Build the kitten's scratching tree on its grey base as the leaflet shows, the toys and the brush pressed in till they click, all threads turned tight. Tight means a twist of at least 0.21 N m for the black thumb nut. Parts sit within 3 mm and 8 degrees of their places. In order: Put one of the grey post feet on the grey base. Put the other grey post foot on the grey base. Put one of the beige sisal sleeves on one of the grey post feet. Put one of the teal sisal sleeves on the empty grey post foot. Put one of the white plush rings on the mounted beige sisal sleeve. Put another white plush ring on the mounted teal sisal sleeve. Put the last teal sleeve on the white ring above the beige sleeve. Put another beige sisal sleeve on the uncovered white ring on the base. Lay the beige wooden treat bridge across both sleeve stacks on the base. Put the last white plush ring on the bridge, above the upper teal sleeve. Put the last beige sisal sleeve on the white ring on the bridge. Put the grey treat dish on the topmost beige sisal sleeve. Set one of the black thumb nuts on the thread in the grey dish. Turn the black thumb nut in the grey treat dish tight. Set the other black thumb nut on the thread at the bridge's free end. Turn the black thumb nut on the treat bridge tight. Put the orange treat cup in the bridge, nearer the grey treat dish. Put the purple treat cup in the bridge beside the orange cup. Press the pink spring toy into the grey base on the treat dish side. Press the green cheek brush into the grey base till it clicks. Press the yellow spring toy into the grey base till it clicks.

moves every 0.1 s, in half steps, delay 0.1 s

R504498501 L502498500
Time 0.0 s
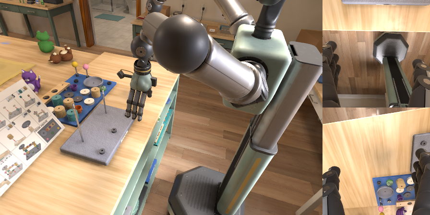C539 R498616513501600500466500406126t500425645i523574647m500574647r477574647e566528541 L492624407501600500534500594126t500576645i523426647m500426647r477426647e514535338

hold
R504502503
R505506505496498501500
R507510508494496501500
R508514512492496500500e501522523
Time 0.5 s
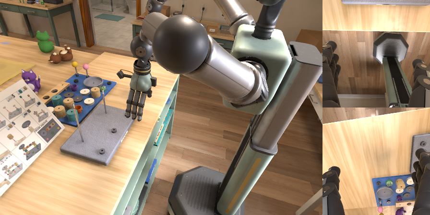C539 R498617514501600498466498406126t500425645i523574647m500574647r477574647e567529542 L492624406501600500534500594126t500576645i523426647m500426647r477426647e514535338

R511520515490494500500e503532533
R514524519490494500500e508536539
R516528522487492501500e512540541
R519532525485492503500e517544546
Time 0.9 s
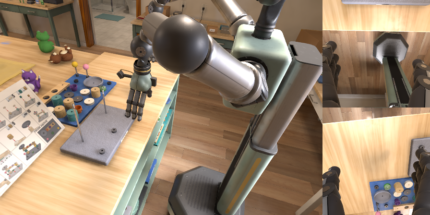C539 R500622517501600491471491405126t500425645i523574647m500574647r477574647e569535549 L492624407501600500534500594126t500576645i523426647m500426647r477426647e514535338

R523536527485492503500e522550550
R526540532483492503500e528558553
R529544535483492505500e534562552
R533546538484492507500e544562552
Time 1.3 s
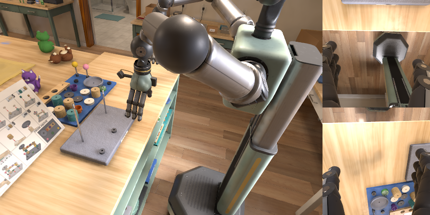C539 R505630523500598479477479405126t500425645i523574647m500574647r477574647e574545560 L492624407501600500534500594126t500576645i523426647m500426647r477426647e514535338

R538548543484494507500e551564550
R545552546484494507500e558570547
R551554550486496509500e569570543
R556554553490498510500e576566536
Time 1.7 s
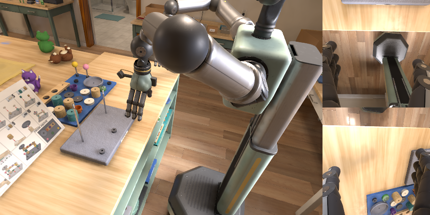C539 R513641532496594467483467407126t500425645i523574647m500574647r477574647e586559571 L492624407501600500534500594126t500576645i523426647m500426647r477426647e514535338

R564556556492498511500e584564530
R570556558494500509500e587558522
R577554559496500509500e595554516
R585552561498502510500e603544507
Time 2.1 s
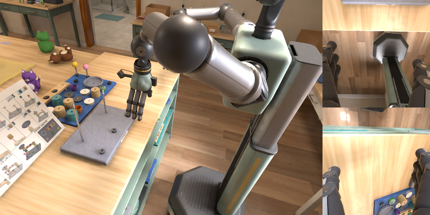C539 R527654544489592462486461409126t500425645i523574647m500574647r477574647e605573578 L492624407501600500534500594126t500576645i523426647m500426647r477426647e514535338

R596552561500502508500e605536497
R600546560505502507500e602530491
R606540559507504504500
R613536556510504502500
